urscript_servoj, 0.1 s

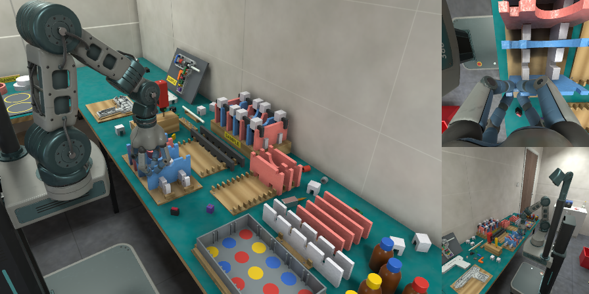R joints 95 -109 3 138 0 40 62, 291 -99 91, -1 0 -100, 68 -74 -1, 14, tips 0 -15 156, 16 0 157, 0 18 156, -19 0 156. Torso joints 531. Base. Camera -9 -923 699, 48 70 -53, 83 -56 1
servoj([1.6502, -1.9108, 0.0498, 2.4149, -0.0047, 0.6911, 1.0904])
rq_move(233)
set_thumb([0.000, -0.015, 0.156])
set_index([0.016, 0.000, 0.157])
set_middle([0.000, 0.018, 0.156])
set_ring([-0.019, 0.000, 0.156])
set_torso([0.531])
set_base([0.000, 0.000, 0.0000])

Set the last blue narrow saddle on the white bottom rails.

servoj([1.6494, -1.9091, 0.0604, 2.4219, -0.0052, 0.6717, 1.0900])
rq_move(255)
set_thumb([0.000, -0.010, 0.154])
set_index([0.011, 0.001, 0.154])
set_middle([0.002, 0.010, 0.152])
set_ring([-0.012, 0.001, 0.153])
set_base([0.000, 0.000, 0.0005])
